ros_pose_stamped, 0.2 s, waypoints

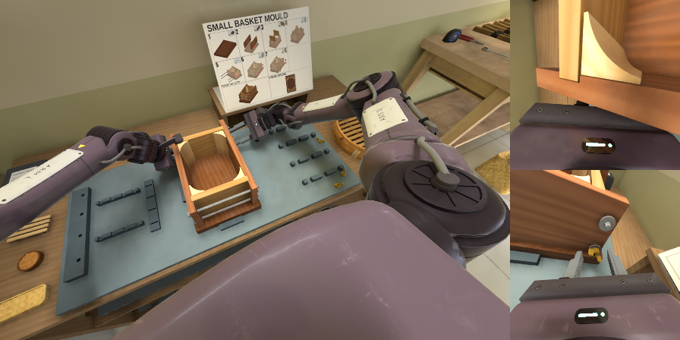R 607 -283 70, 35 84 -41, 90 -18 40, 46. L 653 -49 70, 43 -34 -84, -85 16 -50, 16. Base. Head -35 56. Camera 115 -42 638, 46 -32 -83, -57 -82 0
right_pose: {position: {x: 0.6074, y: -0.2831, z: 0.0700}, orientation: {x: -0.577, y: -0.611, z: -0.507, w: 0.192}}
right_gripper: {position: 0.0460}
left_pose: {position: {x: 0.6531, y: -0.0494, z: 0.0700}, orientation: {x: -0.584, y: 0.760, z: -0.277, w: 0.067}}
left_gripper: {position: 0.0162}
base: {forward: 0.0000, left: 0.0000, turn_left: 0.000}
head: {pan: -0.608, tilt: 0.975}

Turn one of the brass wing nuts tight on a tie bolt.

right_pose: {position: {x: 0.6079, y: -0.2831, z: 0.0704}, orientation: {x: -0.552, y: -0.633, z: -0.514, w: 0.173}}
right_gripper: {position: 0.0230}
left_pose: {position: {x: 0.6521, y: -0.0499, z: 0.0698}, orientation: {x: -0.584, y: 0.759, z: -0.280, w: 0.067}}
left_gripper: {position: 0.0000}
base: {forward: 0.0000, left: 0.0005, turn_left: 0.000}
head: {pan: -0.605, tilt: 0.975}
